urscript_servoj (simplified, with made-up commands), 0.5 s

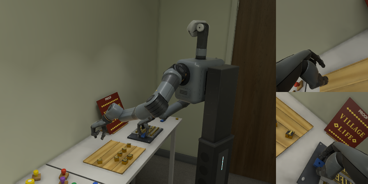R joints 36 11 -89 92 4 -73 79, 369 156 844, -9 -5 -99, 93 36 -11, 21, tips 17 27 123, 25 65 125, 6 65 124, -14 43 56. L joints -44 63 5 118 14 -45 73, 366 530 934, 3 1 -100, -79 -61 -3, 16, tips 16 -24 123, 25 -68 125, 6 -44 75, -13 -40 66. Torso joints 789. Base. Camera -854 1256 1613, 73 -62 -27, -64 -77 2
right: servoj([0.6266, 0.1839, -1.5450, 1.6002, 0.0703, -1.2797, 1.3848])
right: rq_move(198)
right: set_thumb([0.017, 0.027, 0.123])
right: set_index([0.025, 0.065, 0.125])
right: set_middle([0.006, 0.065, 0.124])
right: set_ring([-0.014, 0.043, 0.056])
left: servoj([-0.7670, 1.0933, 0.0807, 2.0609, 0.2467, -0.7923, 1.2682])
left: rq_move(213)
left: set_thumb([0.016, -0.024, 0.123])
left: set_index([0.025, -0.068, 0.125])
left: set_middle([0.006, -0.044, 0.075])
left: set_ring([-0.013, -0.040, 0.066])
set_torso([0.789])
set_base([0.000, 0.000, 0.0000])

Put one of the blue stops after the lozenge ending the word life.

right: servoj([0.6191, 0.1936, -1.5489, 1.6009, 0.0623, -1.2693, 1.3875])
right: rq_move(238)
right: set_thumb([0.019, 0.040, 0.120])
right: set_index([0.024, 0.057, 0.123])
right: set_middle([0.006, 0.061, 0.122])
right: set_ring([-0.013, 0.043, 0.056])
left: servoj([-0.7685, 1.0925, 0.0816, 2.0628, 0.2452, -0.7931, 1.2688])
left: rq_move(212)
left: set_index([0.025, -0.069, 0.125])
left: set_middle([0.006, -0.044, 0.074])
set_base([0.000, 0.000, -0.0003])
